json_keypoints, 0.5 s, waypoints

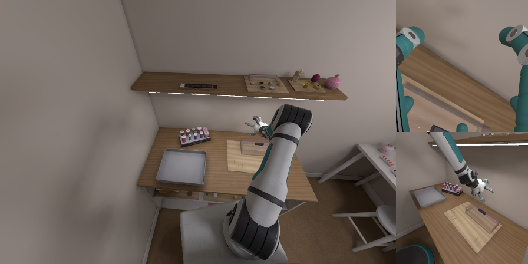R 698 -433 1047, 78 -21 -59, -43 -87 -25, 140, tips 0 -78 147, 74 -24 147, 45 63 147, -46 63 147, -74 -24 147. Base. Camera 21 169 1823, 67 -13 -73, -19 -98 0
{"arm": {"points": [604.6, -406.9, 1117.4, 732.4, -363.0, 1067.0, 664.3, -502.1, 1027.0], "thumb": [0.0, -78.0, 146.8], "index": [73.8, -24.0, 147.1], "middle": [45.4, 63.1, 147.2], "ring": [-45.8, 63.4, 146.8], "little": [-74.1, -23.7, 147.1]}, "base": [0.0, 0.0, 0.000]}

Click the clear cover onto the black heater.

{"arm": {"points": [578.8, -468.6, 1077.2, 708.0, -427.1, 1028.7, 638.6, -565.4, 988.7], "thumb": [0.0, -78.1, 146.8], "index": [74.2, -24.0, 147.1], "middle": [45.6, 63.5, 147.1], "ring": [-45.6, 63.6, 146.7], "little": [-74.5, -23.7, 147.0]}}
